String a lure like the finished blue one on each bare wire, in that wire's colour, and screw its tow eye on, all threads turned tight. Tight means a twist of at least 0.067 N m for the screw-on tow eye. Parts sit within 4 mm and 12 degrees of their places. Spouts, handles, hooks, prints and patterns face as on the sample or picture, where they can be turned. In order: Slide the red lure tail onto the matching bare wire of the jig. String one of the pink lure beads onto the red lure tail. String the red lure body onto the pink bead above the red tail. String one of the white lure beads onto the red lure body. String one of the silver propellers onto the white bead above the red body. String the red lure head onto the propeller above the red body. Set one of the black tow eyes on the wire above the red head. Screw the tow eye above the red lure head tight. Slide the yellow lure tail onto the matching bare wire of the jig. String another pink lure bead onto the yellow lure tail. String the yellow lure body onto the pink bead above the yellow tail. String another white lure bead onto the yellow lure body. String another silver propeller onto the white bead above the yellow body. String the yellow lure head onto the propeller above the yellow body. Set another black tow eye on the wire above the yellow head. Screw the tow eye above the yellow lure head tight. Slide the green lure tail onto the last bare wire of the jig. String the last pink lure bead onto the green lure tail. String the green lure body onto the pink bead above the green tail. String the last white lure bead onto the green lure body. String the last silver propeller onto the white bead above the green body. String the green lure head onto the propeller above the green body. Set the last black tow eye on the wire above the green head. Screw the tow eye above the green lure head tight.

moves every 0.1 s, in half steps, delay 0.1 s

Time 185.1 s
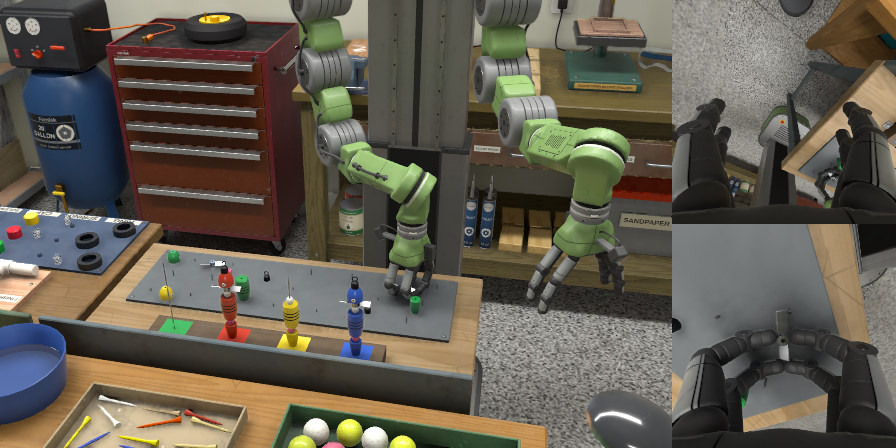C530 R539719553500600500561500579013t519485630i518514631m482507631r482493631e504661621 L603678494501600500405501470126t518574647i518426647m482426647r482574647e595630569

R498496501t500506500i500495500m500497500r500503500
R496482500t500501500i500499500m500499500r500501500
R490466495500498500500t500502499i500497498m500496498r500504498
R475444482500494500500t499504497i500493495m500493495r500507495
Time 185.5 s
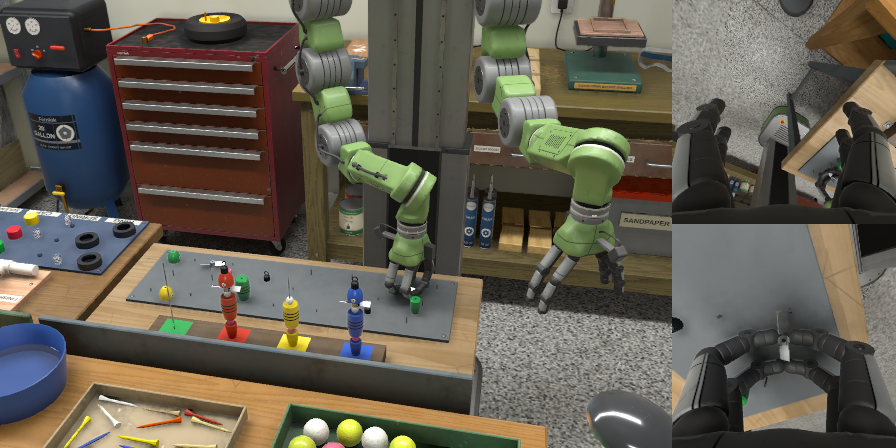C530 R539718552500600500561500579008t519488631i518512631m482507631r482493631e504661621 L603678494501600500405501470126t518574647i518426647m482426647r482574647e595630569

R462426469500490500500t499505496i500492495m500492494r500508494
R447412455500486500500t500506497i500492496m500491495r500509495
R435410446500482500500
R426410440501482502500
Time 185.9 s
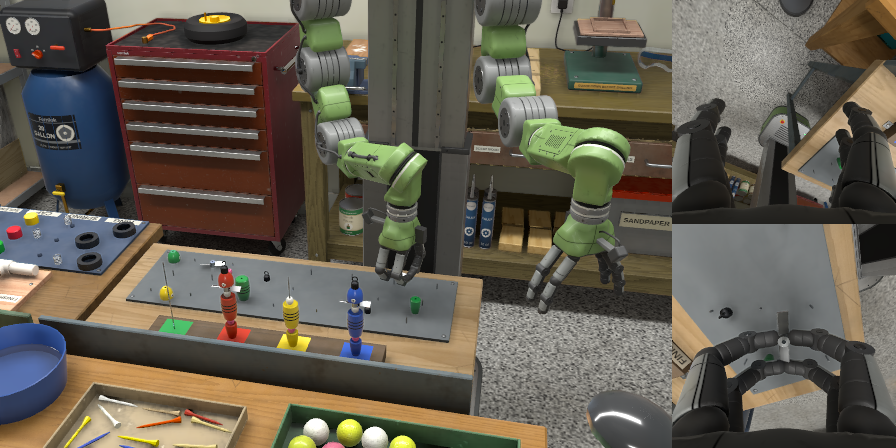C530 R532704546501600500556500583006t518489630i518511630m482506630r482494630e504658617 L603678494501600500405501470126t518574647i518426647m482426647r482574647e595630569

R423412435501482502500
R422416433500482500500
R420420434500480500500
R417424433499480503500
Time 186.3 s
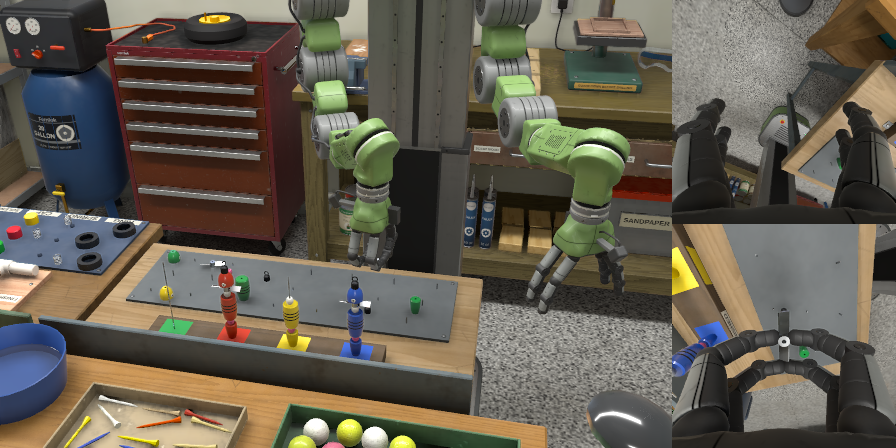C530 R517686533501600500545499589006t519489630i518512630m482506630r482494630e502649604 L603678494501600500405501470126t518574647i518426647m482426647r482574647e595630569

R415430432499482503500
R415444432498482501500
R415460432498482501500
R423480439498486501500
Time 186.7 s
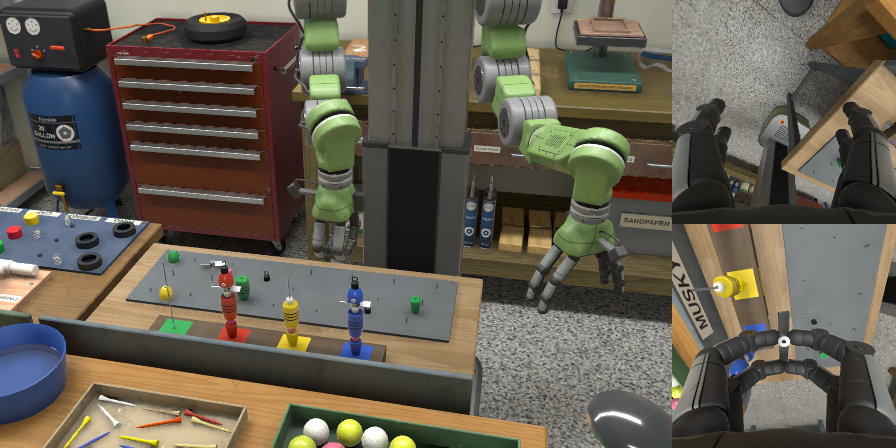C530 R500672518500600501532499595006t519489630i518512630m482506630r482494630e497636591 L603678494501600500405501470126t518574647i518426647m482426647r482574647e595630570

R433498447498488501500
R452512464498492501500
R470516478
R488516491
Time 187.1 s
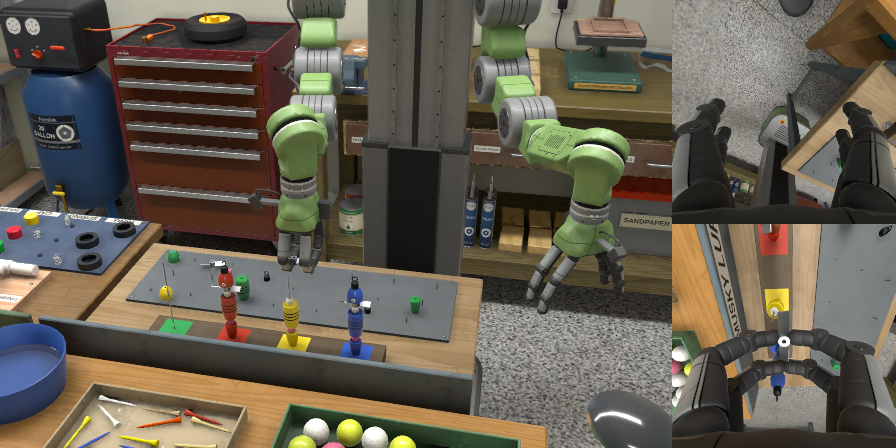C530 R486671506500600501524499597006t519489630i518512630m482506630r482494630e491630580 L603678493501600500405501470126t518574647i518426647m482426647r482574647e595630570

R495510499
hold
hold
hold
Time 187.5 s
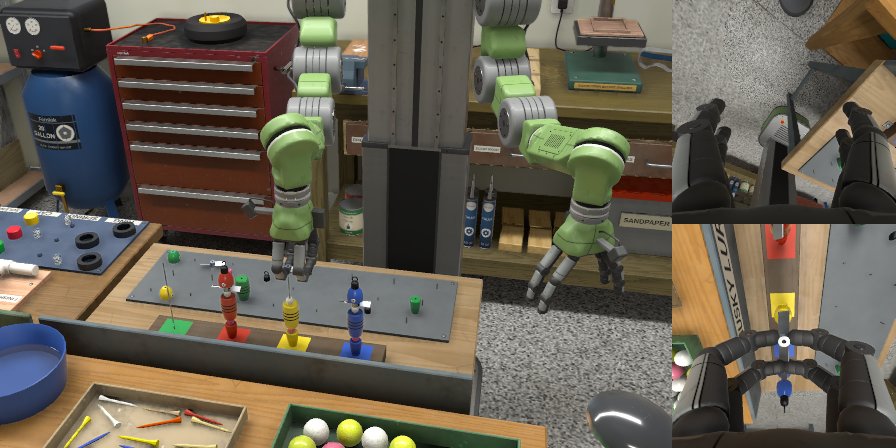C530 R484673505500600500524500597006t519489630i518512630m482506630r482494630e490631579 L603678494501600500405501470126t518574647i518426647m482426647r482574647e595630570

hold
R498502501
R496506500
R496512500
R498520501500498500500
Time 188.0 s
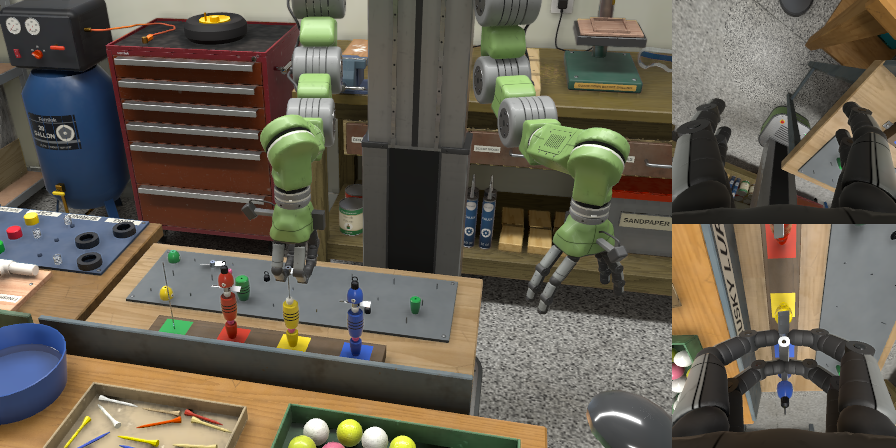C530 R484674504500600500524500597006t519489630i518512630m482506630r482494630e490631579 L603678494501600500405501470126t518574647i518426647m482426647r482574647e595630570

R500534504500494500500
R500544504499490498500
R499544505499490498500
R498534504498492501500
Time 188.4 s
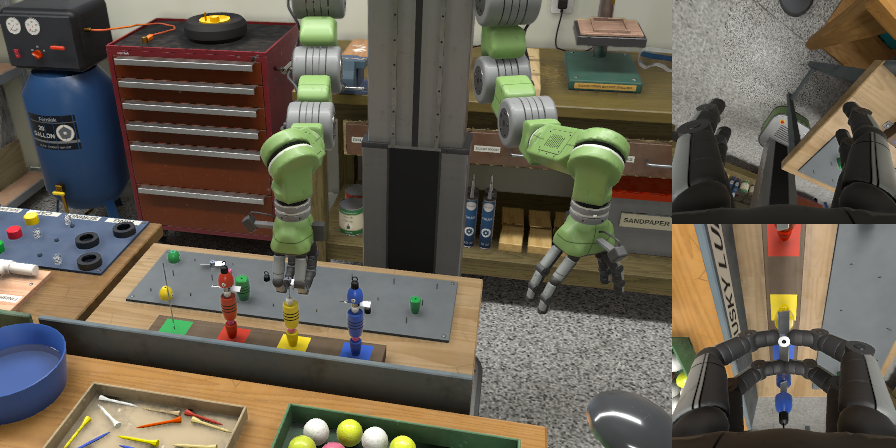C530 R484681504500600500520500598006t519489630i518512630m482506630r482494630e490634580 L603678494501600500405501470126t518574647i518426647m482426647r482574647e595630570

R500518504498496501500
R500506504
hold
hold
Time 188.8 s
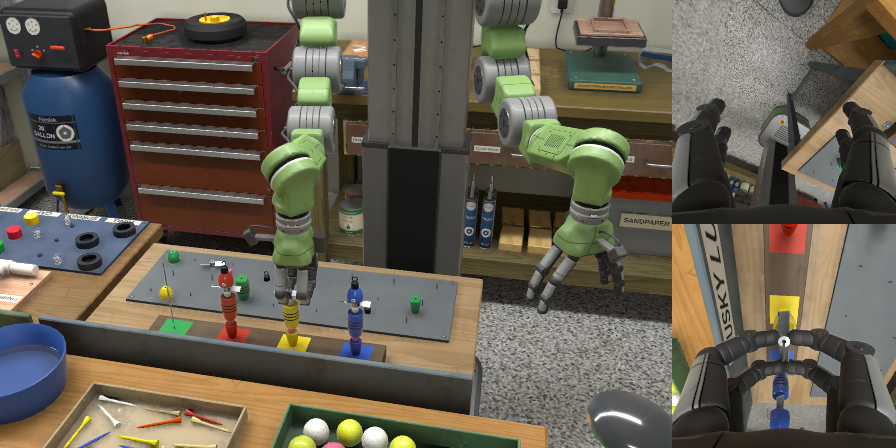C530 R484686504500600500516500599006t519489630i518512630m482506630r482494630e490636581 L603678494501600500405501470126t518574647i518426647m482426647r482574647e595630570

R499500503t500504498i500494497m500493496r500507496
Rt500501499i500498499m500498499r500502499
R499502503t500499500i500501500m500501500r500499500
Rt500499500i500501500
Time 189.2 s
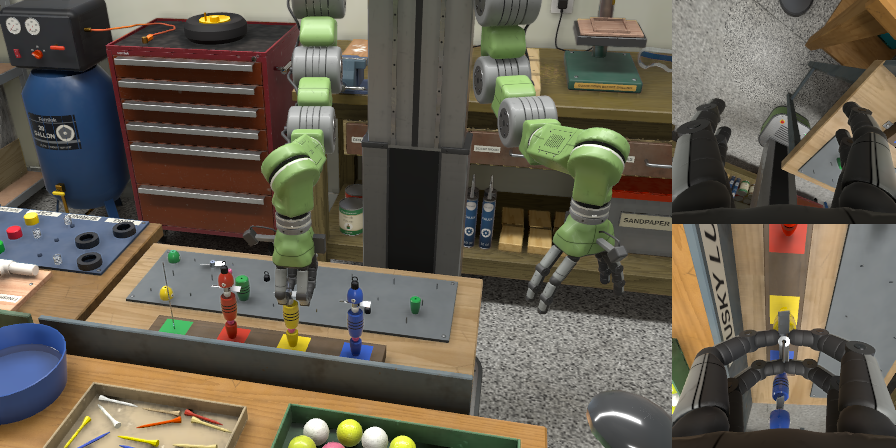C530 R484686504500600500516500599007t519489630i518512630m482506630r482494630e490636581 L603678494501600500405501470126t518574647i518426647m482426647r482574647e595630570

R499502503t500498500i500502500m500502500r500498500
R499498503t500497500i500502500m500502500r500498500
R498482504t500494500i500506500m500507500r500493500
R498458504500502500500t500490500i500511500m500514500r500486500
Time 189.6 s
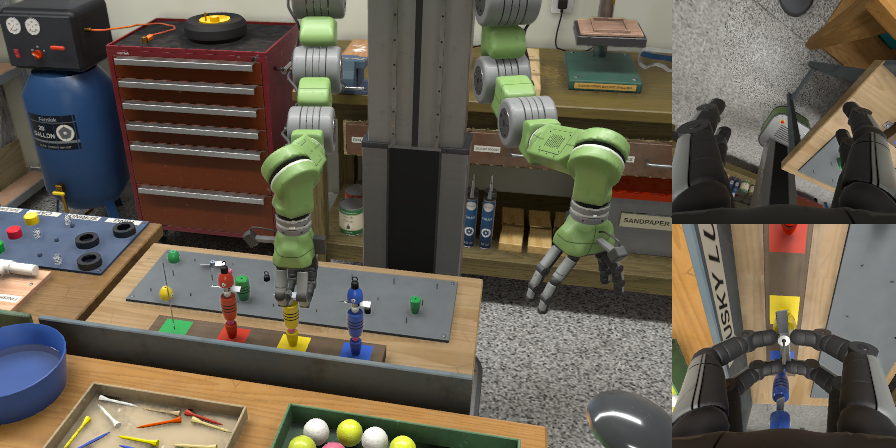C530 R484686504500600500516500599013t519486630i518514630m482508631r482491631e490636581 L603678494501600500405501470126t518574647i518426647m482426647r482574647e595630570

R496426505500516500500t500486501i500515500m500518500r500482500
R494402506500530500500t500489500i500512500m500516500r500484500
R487390513500538500500i500506500
R478394522502540499500
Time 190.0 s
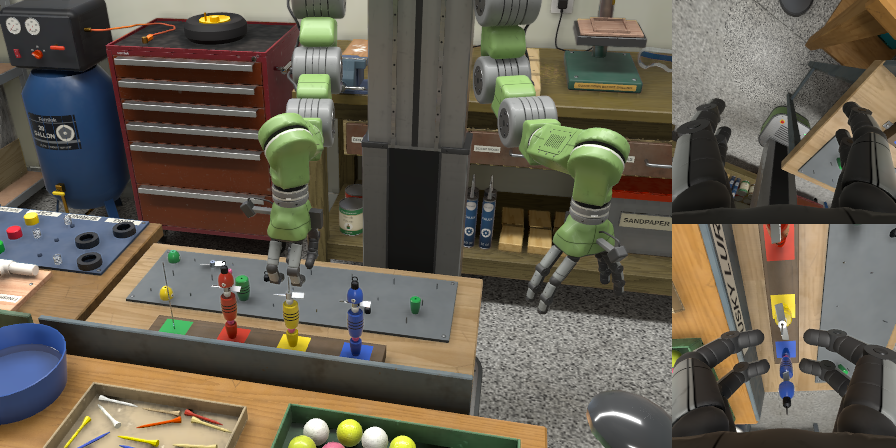C530 R483671505500600499530501595041t519472631i518529631m482526631r482474631e490632580 L603678494501600500405501470126t518574647i518426647m482426647r482574647e595630570

R471422536502538499500
R460452550502534499500
R441490564502536499500
R421520571503540501500
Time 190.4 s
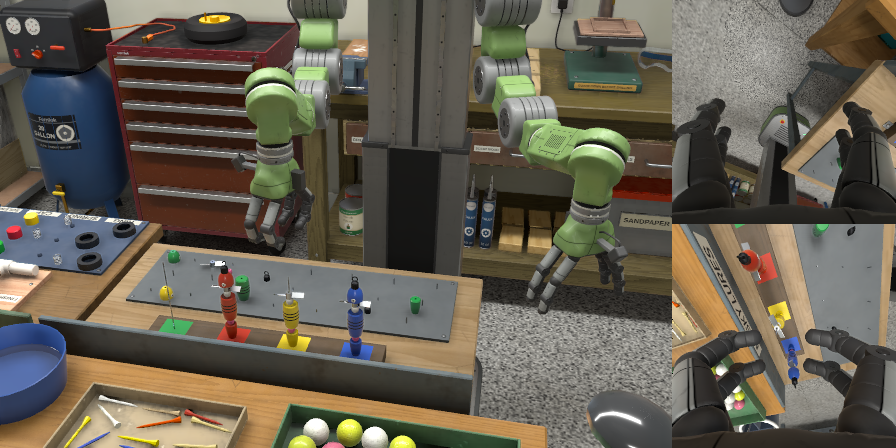C530 R476657512500600499554501584042t519471630i518529631m482529631r482471631e487623583 L603678494501600500405501470126t518574647i518426647m482426647r482574647e595630570

R404544570503546501500
R396556563500548500500
R393564558500550500500
R393568555503548501500
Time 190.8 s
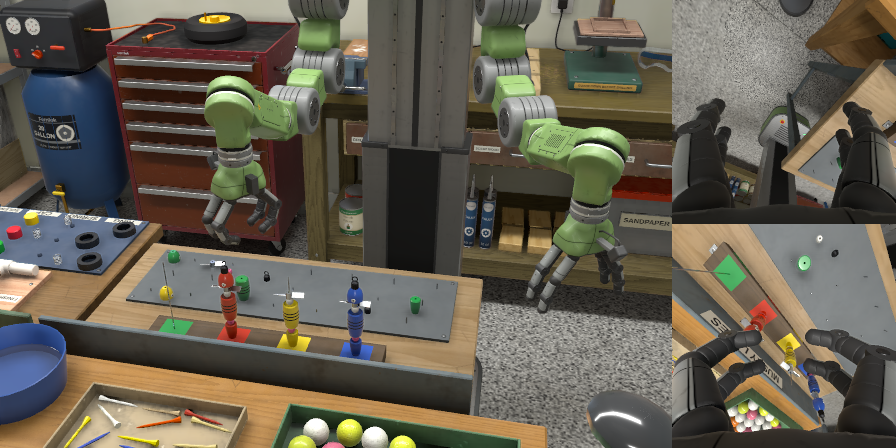C530 R456666526501600499578500562042t519471630i518529631m482529631r482471631e480630593 L603678494501600500405501470126t518574647i518426647m482426647r482574647e595630570

R394570553503548501500
R395572550501548502500
R399576550498550501500
R404580549498550501500
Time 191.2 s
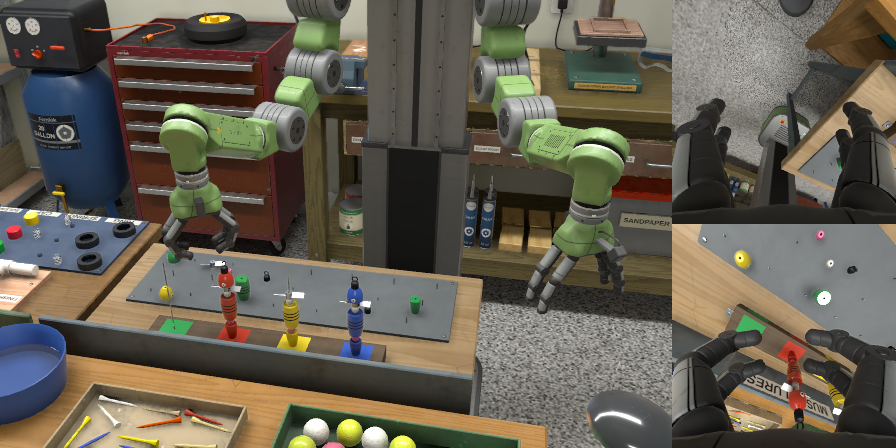C530 R434681536501600500595499532042t519471631i518529631m482529631r482471631e472641599 L603678494501600500405501470126t518574647i518426647m482426647r482574647e595630570

R409586546499548503500
R418588543501546502500
R433584536499540503500
R449576528499534503500
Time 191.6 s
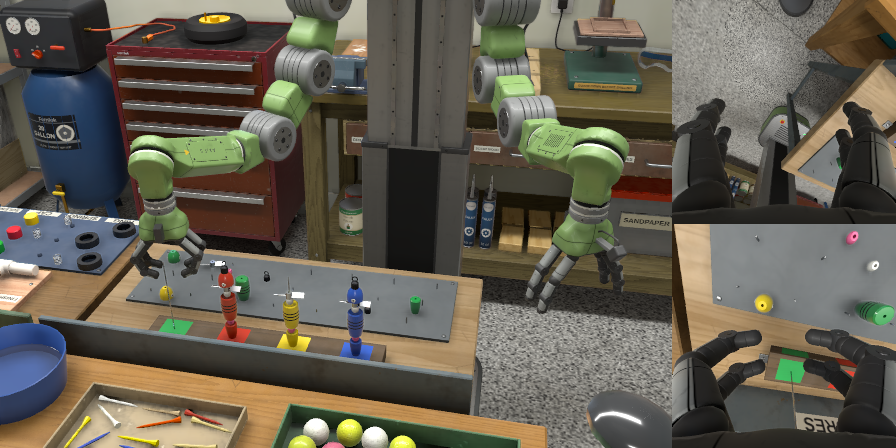C530 R416699545501600501600499498042t519471631i518529631m482529631r482471631e465648603 L603678494501600500405501470126t518574647i518426647m482426647r482574647e595630570

R468558520499526503500
R479542512498516501500
R491524508
R496512505499502503500
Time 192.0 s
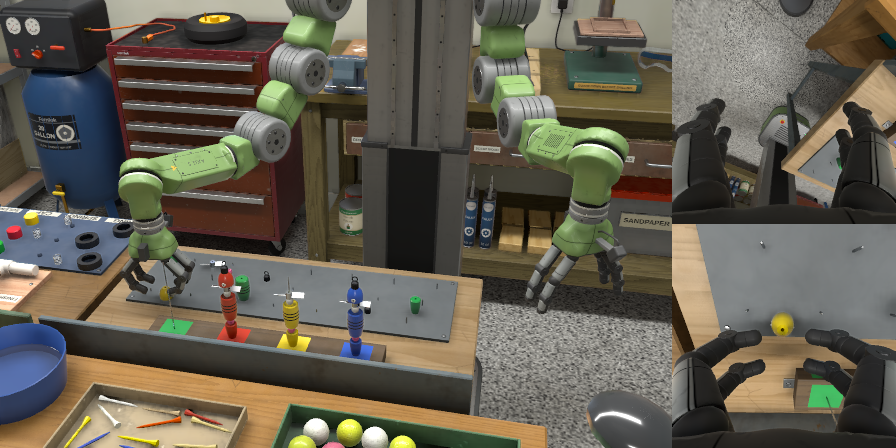C530 R409711549501600500598499482042t519471631i518529631m482529631r482471631e462649605 L603678494501600500405501470126t518574647i518426647m482426647r482574647e595630570

Re498474497
hold
Re495472496
hold
hold
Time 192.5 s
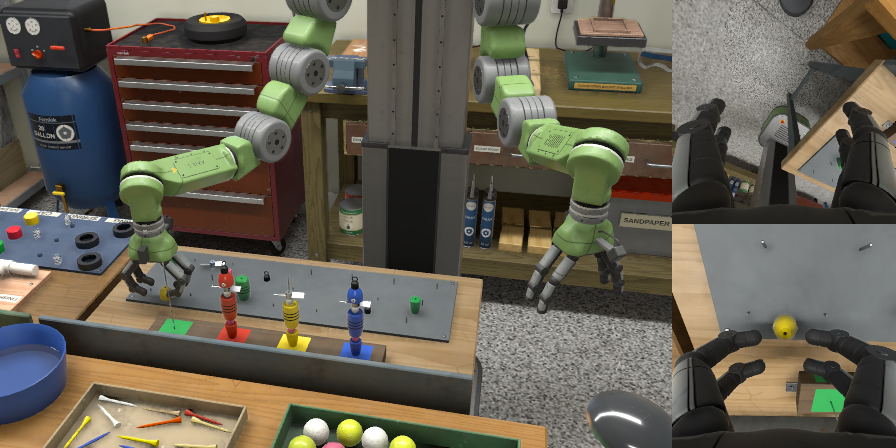C530 R409712549500600500598500481042t519471631i518529631m482529631r482471631e462649605 L603678494501600500405501470126t518574647i518426647m482426647r482574647e595630570

hold
hold
R503498501
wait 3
R501498502499506498500
R499498503499514498500
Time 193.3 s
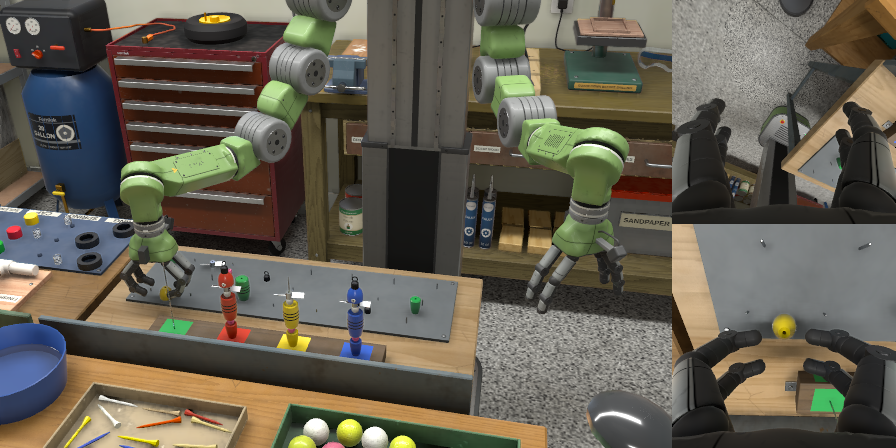C530 R409712549500600500598500481042t519471631i518529631m482529631r482471631e462649605 L603678494501600500405501470126t518574647i518426647m482426647r482574647e595630570

R498500504500524500500
R498500504500532500500
R496498505500540500500
R496498505500544500500
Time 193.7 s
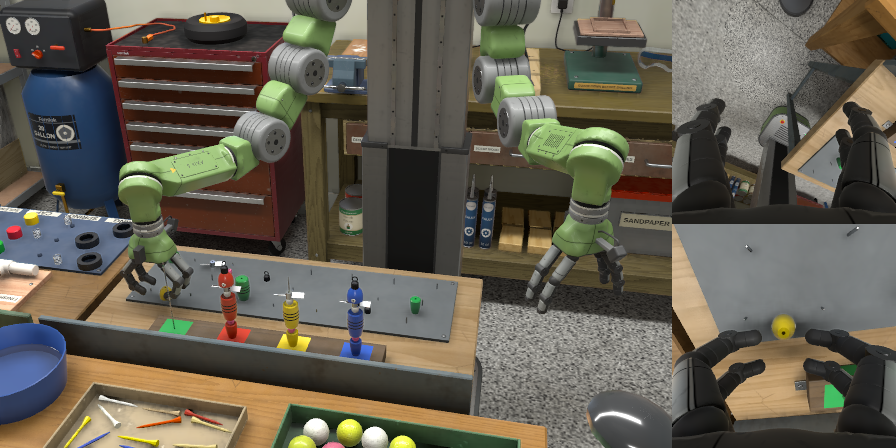C530 R408712549500600500593500463042t519471631i518529631m482529631r482471631e462649605 L603678494501600500405501470126t518574647i518426647m482426647r482574647e595630570

R494498506500546500500
R494498506500548500500
R495498508500546500500
R497498507500544500500
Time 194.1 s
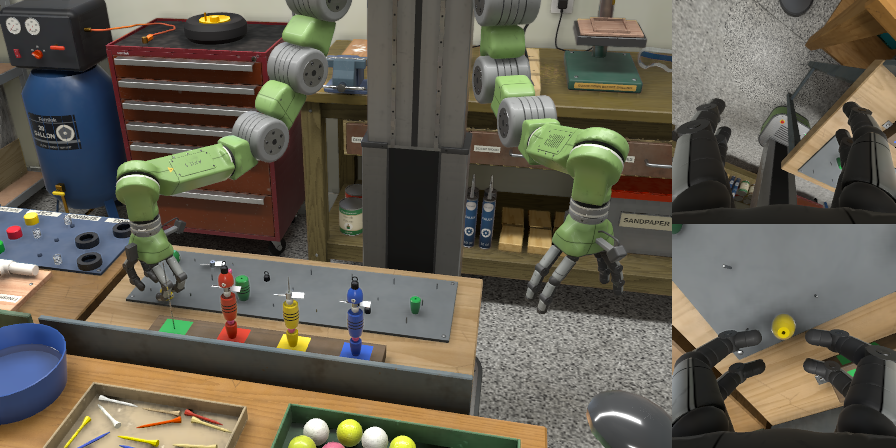C530 R407712550500600500575500434042t519471631i518529631m482529631r482471631e461649605 L603678494501600500405501470126t518574647i518426647m482426647r482574647e595630570

R499498505500538500500
R499498505500530500500
R499498505500522500500
R499498503500516500500
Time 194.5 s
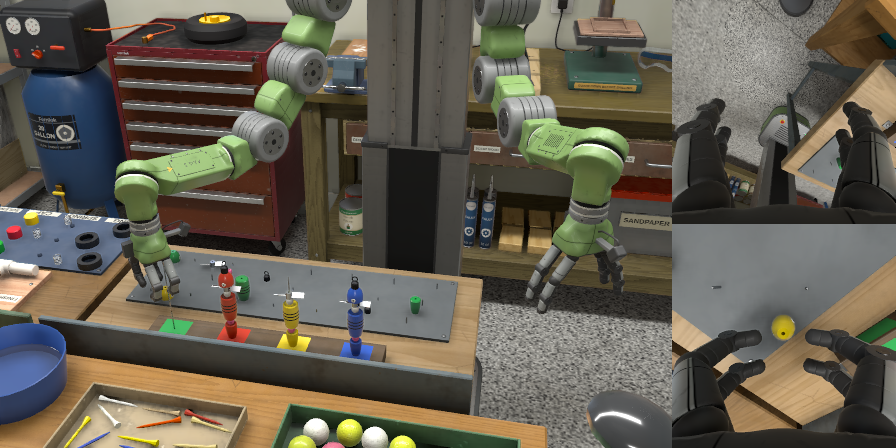C530 R406712551500600500556500417042t519471631i518529631m482529631r482471631e461649605 L603678494501600500405501470126t518574647i518426647m482426647r482574647e595630570

R501498502500510500500
R501498502
hold
hold
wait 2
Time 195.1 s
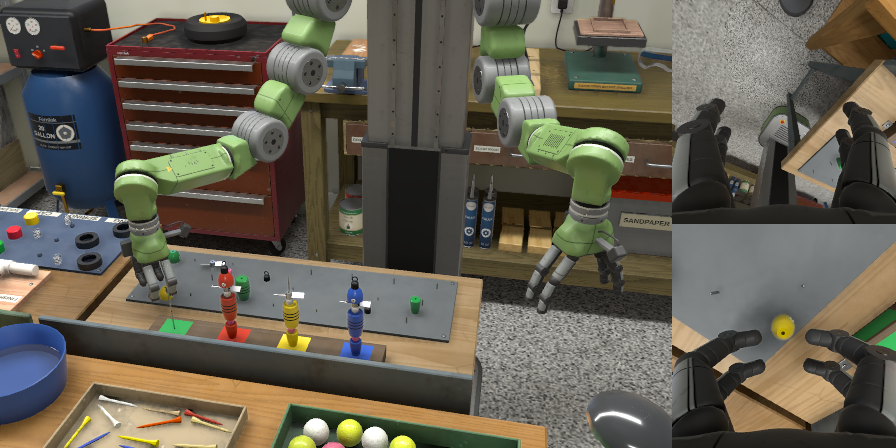C530 R406712551500600500551500414042t519471631i518529631m482529631r482471631e461649605 L603678494501600500405501470126t518574647i518426647m482426647r482574647e595630570

hold
R501518502
R501538502
R504536502500502500500
R501518502
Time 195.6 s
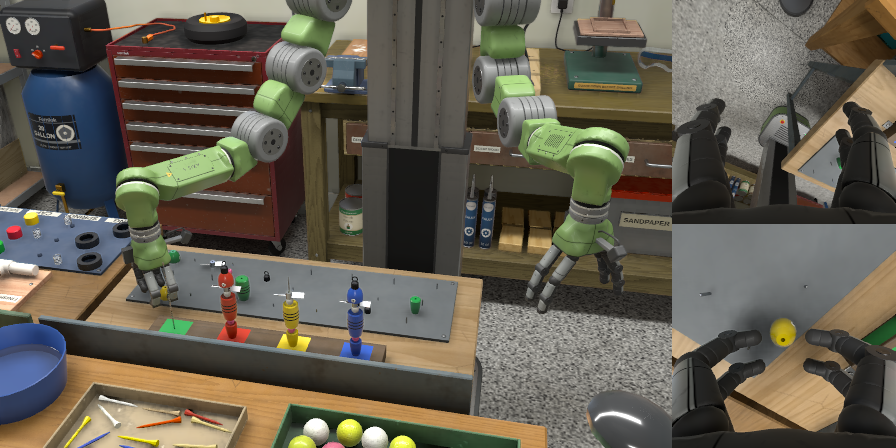C530 R406717551501600500551500414042t519471631i518529631m482529631r482471631e460649605 L603678494501600500405501470126t518574647i518426647m482426647r482574647e595630570

hold
hold
hold
R501500502t500508500i500494500m500494500r500506500
Rt500513500i500489500m500489500r500511500
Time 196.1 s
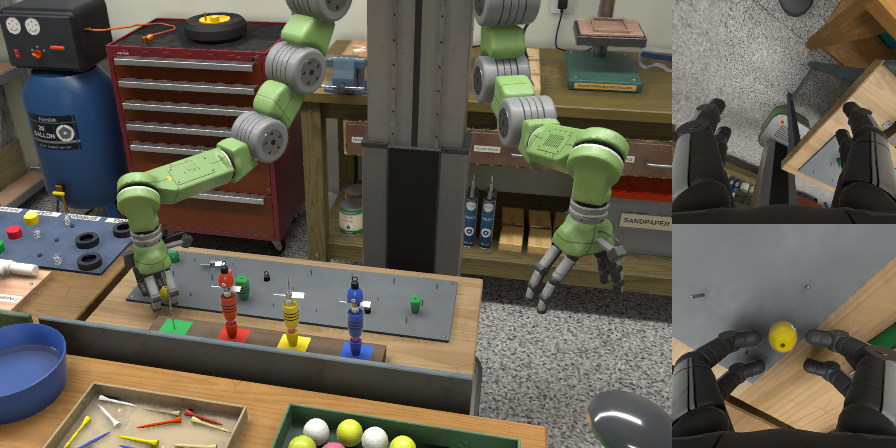C530 R406719551500600500551500414042t519471631i518529631m482529631r482471631e460649605 L603678494501600500405501470126t518574647i518426647m482426647r482574647e595630570

R501500502i500488500m500488500r500512500
Rt500499499i500499499m500499499r500501499
Rt500498499i500497498m500499498r500501498
Rt500502497i500494495m500496496r500503496
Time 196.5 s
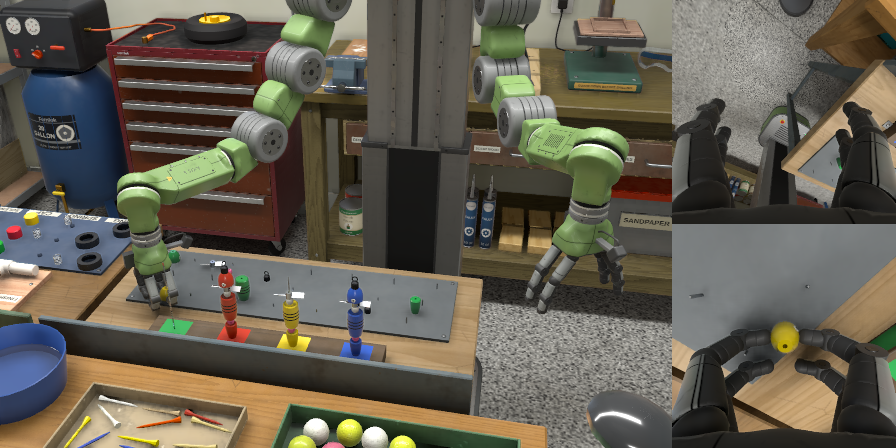C530 R406719551500600500551500414025t519480631i518522631m482519631r482481631e460649605 L603678494501600500405501470126t518574647i518426647m482426647r482574647e595630570

Rt500506497i500491496m500492496r500508496
Rt500506498
Rt500506498i500492498m500495499r500505499
R503496501r500503500
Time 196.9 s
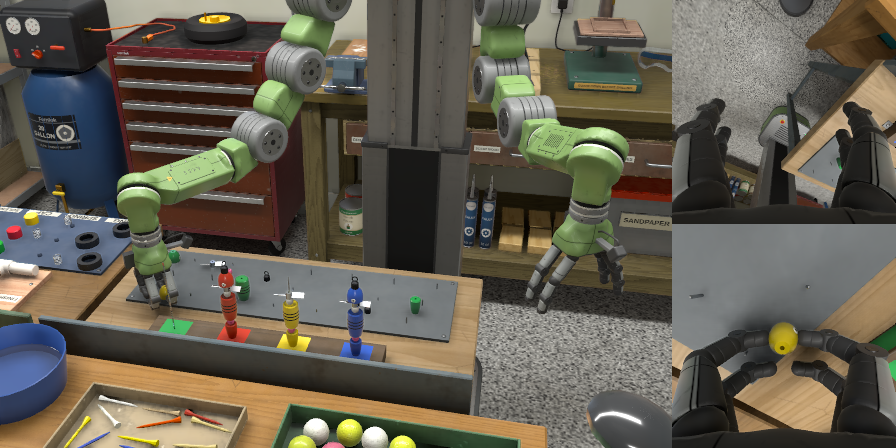C530 R406719551500600500551500414023t519480629i518519629m482514627r482485627e460649605 L603678494501600500405501470126t518574647i518426647m482426647r482574647e595630570

R507482500t499507498i500491497m500497500r500503500
R515464498498496501500i500490497
R534444491500482500500m500498500r500502500
R556428480500464500500
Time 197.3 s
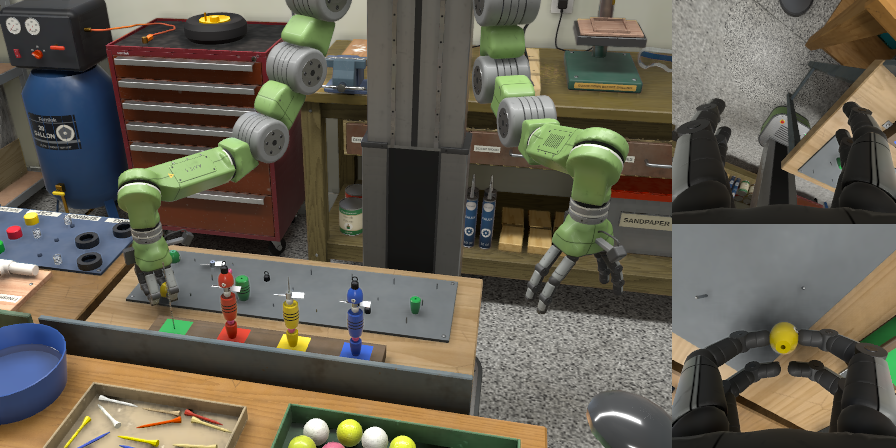C530 R407716550500600500552500414023t518481630i518520630m482511626r482489626e462650606 L603678494501600500405501470126t518574647i518426647m482426647r482574647e595630570

R578418471500450500500
R597416467502442499500
R605418465502440499500
R607422463502440499500
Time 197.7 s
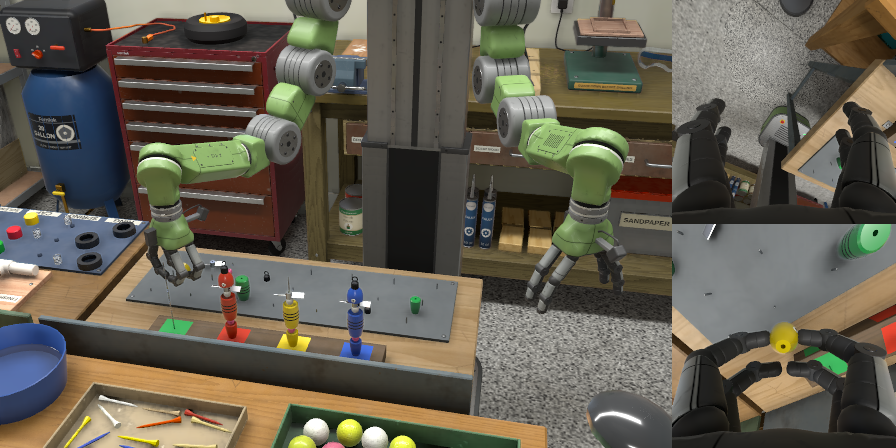C530 R422700545499600499576500435023t518481630i518520630m482510626r482490626e469651606 L603678494501600500405501470126t518574647i518426647m482426647r482574647e595630570

R608424462501440497500
R608428462501440497500
R610430457501438497500
R609434452502438499500
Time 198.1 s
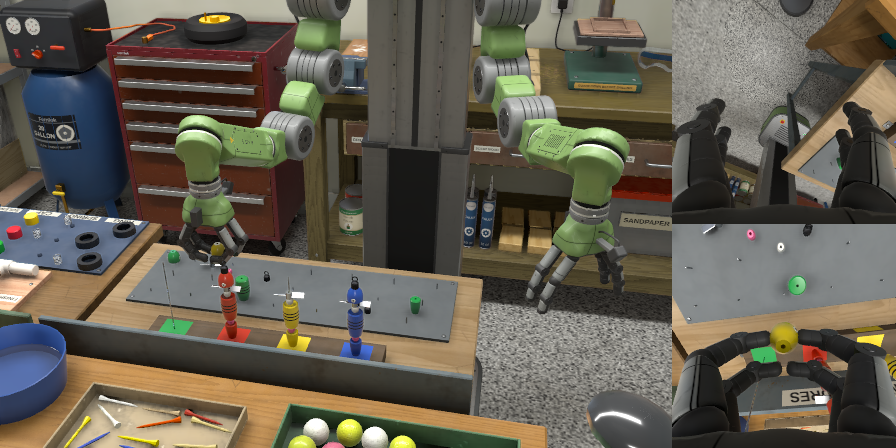C530 R444684537499600499596500472023t518481630i518520630m482510626r482490626e476647603 L603678494501600500405501470126t518574647i518426647m482426647r482574647e595630569

R607438445502440499500
R603448435500440500500
R592464421499440498500
R579480410499442498500
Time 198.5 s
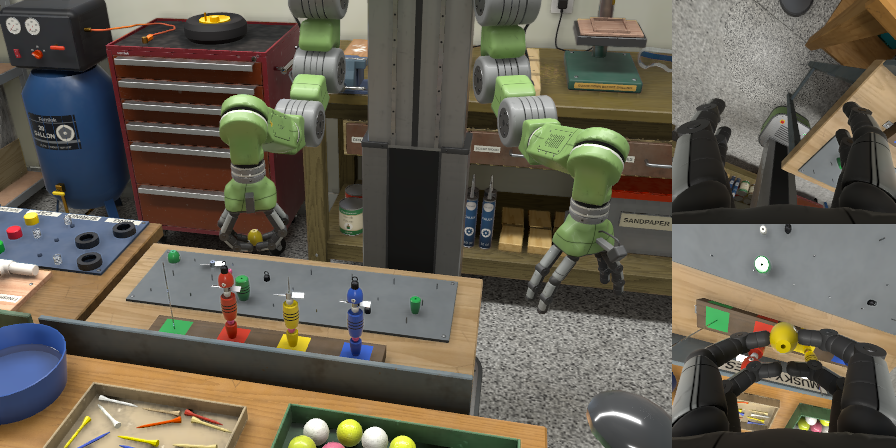C530 R466672525499600500599501515023t518481630i518520630m482510626r482490626e484637595 L603678494501600500405501470126t518574647i518426647m482426647r482574647e595630569

R562494413499450498500t501507497i499489495
R548504424499458498500
R531510444499472498500
R518512464497484499500i499489496
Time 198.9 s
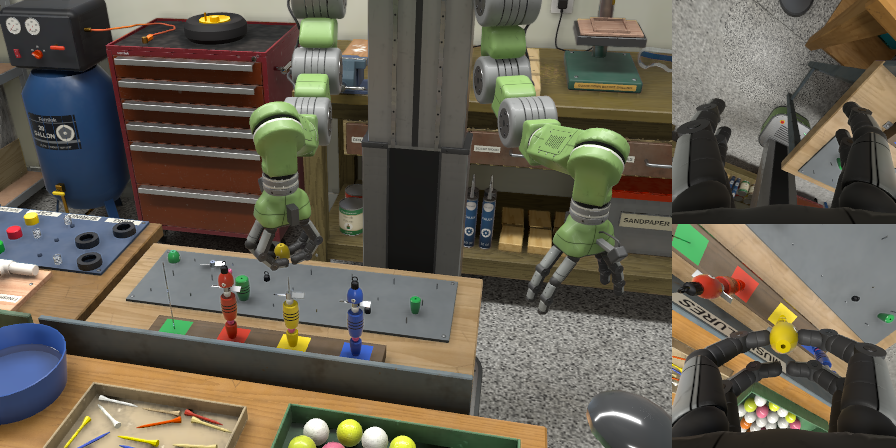C530 R480670507500600501587500550023t519481631i518520630m482510626r482490626e488631581 L603678493501600500405501470126t518574647i518426647m482426647r482574647e595630570

R507512484i499490496
R502510496497498499500
hold
hold
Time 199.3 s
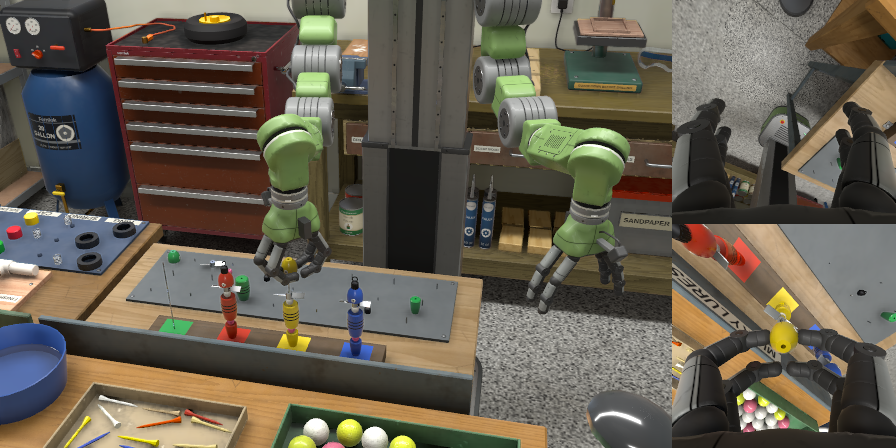C530 R483673502500600500583500556023t519481631i518520630m482510626r482490626e489630576 L603678494501600500405501470126t518574647i518426647m482426647r482574647e595630570

Rt500506497i499491496m500501501r500499501
Ri499491496
Ri499491496
Ri499491496
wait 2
R498498504
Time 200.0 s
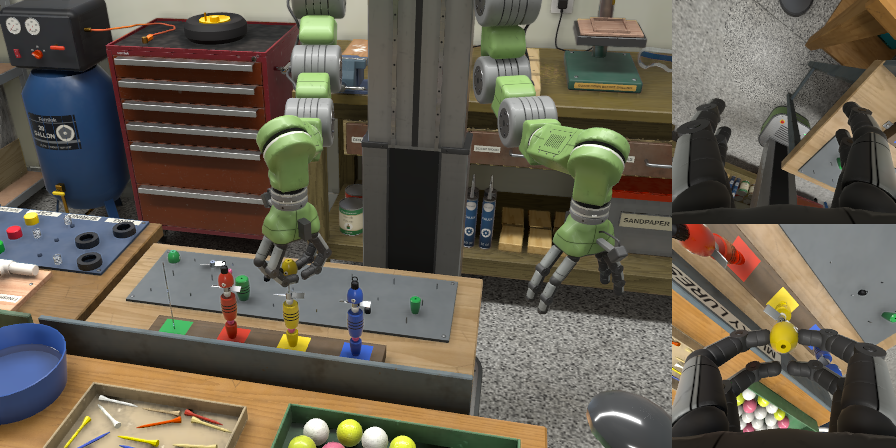C530 R483673502500600500583500556023t519481631i518520630m482511627r482489627e489630577 L603678494501600500405501470126t518574647i518426647m482426647r482574647e595630570

R496498505
Re499462510
hold
hold
R498502504
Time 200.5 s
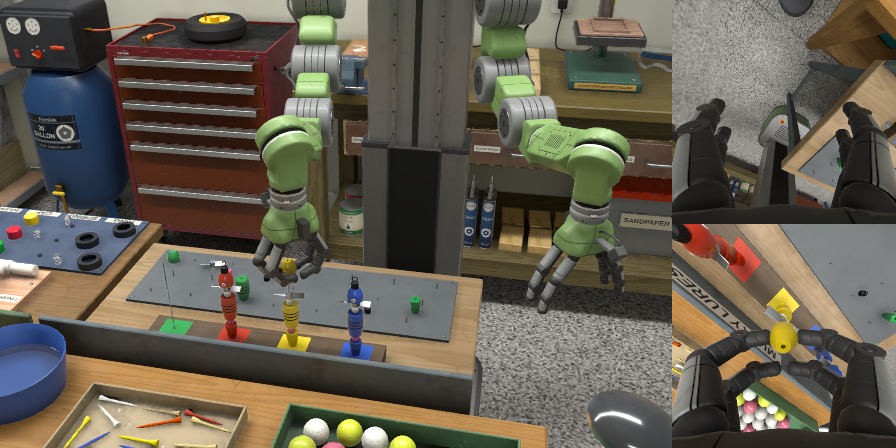C530 R482673502500600500583500556023t519481631i518520630m482511627r482489627e489630577 L603678494501600500405501470126t518574647i518426647m482426647r482574647e595630570

R497506502
R497512502
R499518503
R500520504500494500500
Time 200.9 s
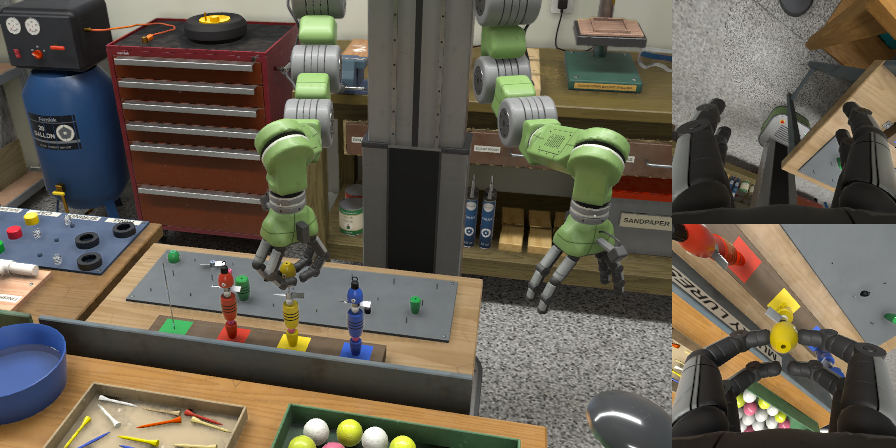C530 R482675502500600500583500556023t519481631i518520630m482511627r482489627e489631577 L603678494501600500405501470126t518574647i518426647m482426647r482574647e595630570

R500520504500488500500i499490496
R501522506500484500500
R501522506499482498500
R501516506497484499500
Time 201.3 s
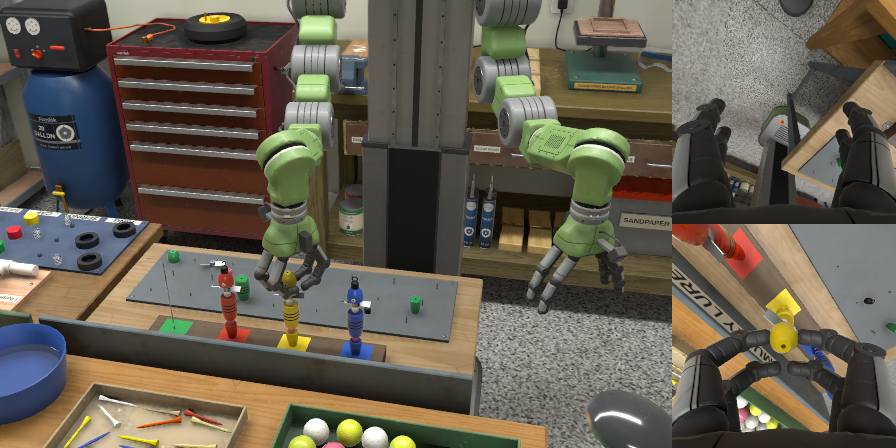C530 R482680502500600500577500563023t519481631i518520630m482511627r482489627e489632577 L603678494501600500405501470126t518574647i518426647m482426647r482574647e595630570

R499512505498490501500
R500506504500494500500
hold
hold
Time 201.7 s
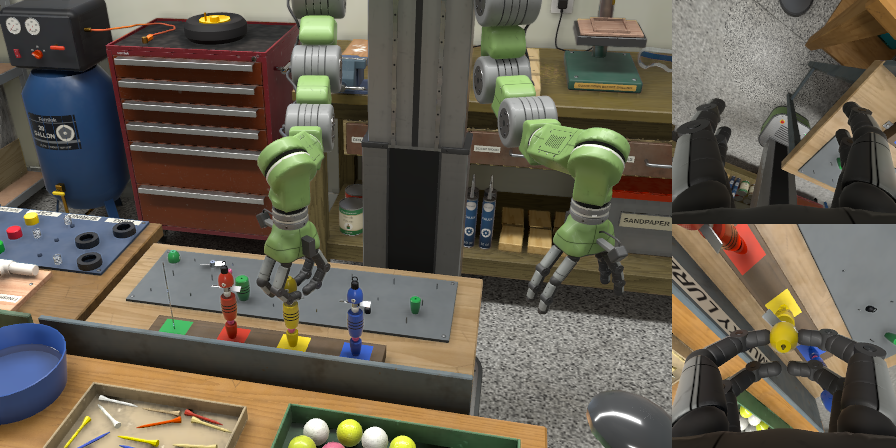C530 R483682502500600500573500569023t519481630i518520630m482511627r482489627e489634578 L603678494501600500405501470126t518574647i518426647m482426647r482574647e595630570

hold
R498500504t500503499i500495498
Rt500499500i500499500
R498502504i500501500m500501500r500499500
Rt500499500i500502500m500502500r500498500
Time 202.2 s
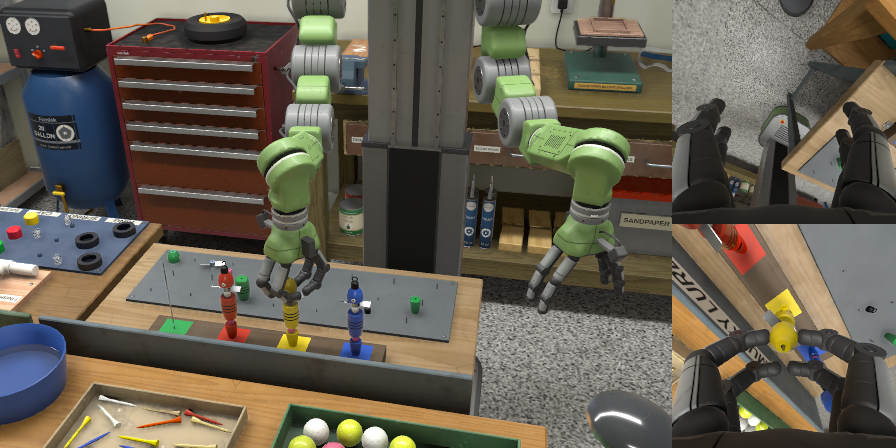C530 R483683502500600500573500569025t519480631i518520631m482511627r482489627e489634578 L603678494501600500405501470126t518574647i518426647m482426647r482574647e595630570

Rt500498499m500503500r500497500
Rt500497499i500503499m500504500r500496500
R500482504t500493500i500507500m500511502r500489502
R502464508500502500500t500495500i500505500m500512502r500489502
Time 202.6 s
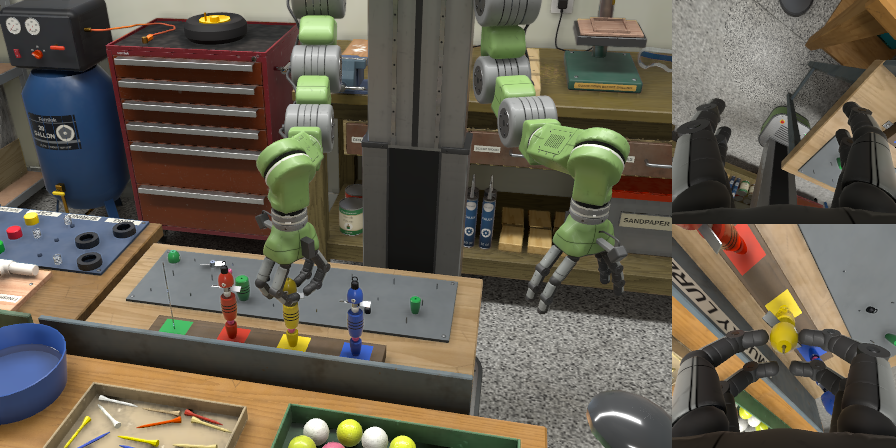C530 R482683502500600500573500569030t519477630i518523630m482514627r482486627e489634578 L603678494501600500405501470126t518574647i518426647m482426647r482574647e595630570

R508446521500510500500t500497500i500502500m500510502r500490502
R514440538500520500500t499500500m500506502r500495502
R522456559500526500500r500497501
R531482575500530500500
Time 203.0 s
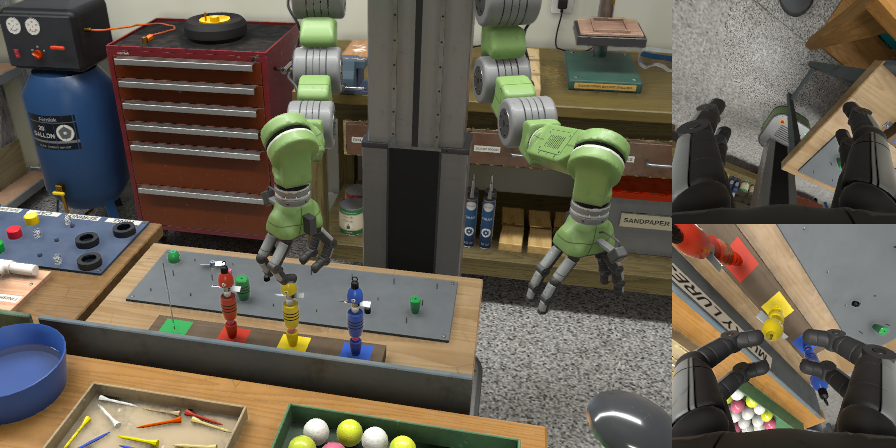C530 R485672507500600499579500562037t519473630i518526631m482525630r482475630e490633580 L603678494501600500405501470126t518574647i518426647m482426647r482574647e595630570

R549522580502534499500
R563554574502538499500
R573582559503542501500
R575596543503544501500
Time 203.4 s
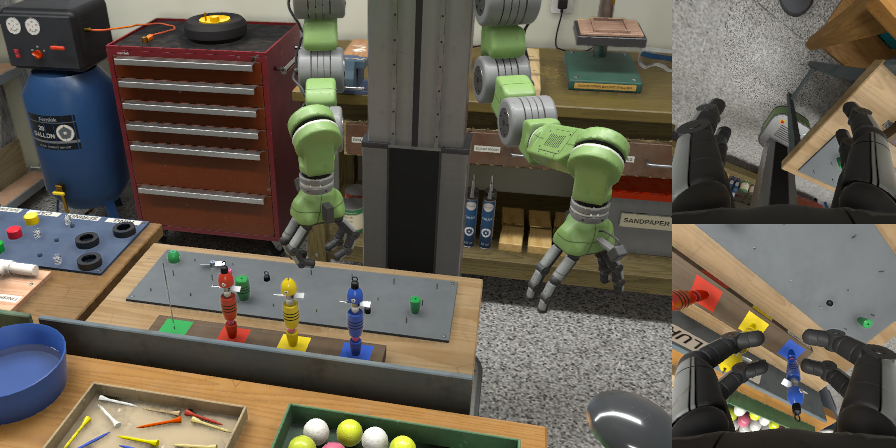C530 R495678522500600499592501540037t518473630i518526631m482526630r482474630e494641594 L603678494501600500405501470126t518574647i518426647m482426647r482574647e595630570

R574604533502544499500
R567604530501542497500
R553592526499536498500
R541580525499530498500
